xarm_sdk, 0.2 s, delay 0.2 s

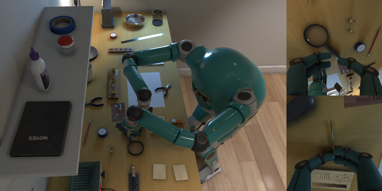R 488 -65 -1, 1 0 -100, -47 -89 -1, 0, tips 0 -7 129, 12 6 130, -12 6 130. L 620 5 98, 0 -31 -95, 72 -65 22, 14, tips 0 16 129, 12 -15 131, -12 -15 131. Base. Camera 1008 780 1294, -36 -58 -73, -86 51 1
right.set_servo_cartesian([487.7, -64.7, -1.1, -179.7, -0.3, -27.7])
right.set_gripper_position(0)
right.move_thumb(0.0, -7.4, 129.0)
right.move_index(11.5, 5.6, 130.2)
right.move_middle(-11.5, 5.6, 130.2)
left.set_servo_cartesian([619.8, 5.1, 98.0, 167.2, 12.9, 45.0])
left.set_gripper_position(95)
left.move_thumb(0.0, 16.1, 129.4)
left.move_index(11.5, -15.0, 130.7)
left.move_middle(-11.5, -15.1, 130.7)
base.move(0.0, 0.0, 0.0)

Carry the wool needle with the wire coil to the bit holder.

right.set_servo_cartesian([487.6, -64.7, 5.8, -179.7, -0.3, -27.8])
right.move_thumb(0.0, -5.2, 127.6)
right.move_index(11.5, 3.9, 129.8)
right.move_middle(-11.5, 4.1, 129.5)
left.set_servo_cartesian([619.9, 5.1, 97.9, 167.2, 12.9, 45.0])
left.move_thumb(0.0, 16.0, 129.4)
left.move_index(11.5, -14.8, 130.6)
left.move_middle(-11.5, -16.0, 130.9)
